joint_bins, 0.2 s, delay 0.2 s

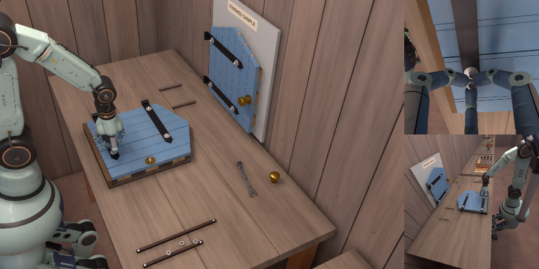R joints 3 -8 138 1 40 31, 264 -14 73, 0 0 -100, 82 -57 0, 9, tips 0 -13 132, 11 5 133, -11 6 133. Torso joints 207. Base. Camera 51 -1123 1070, 35 68 -65, 89 -45 2

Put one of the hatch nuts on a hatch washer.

128 131 129 128 124 128 0 128 128 128 128 128 128 128 128 128 128 128 128 128
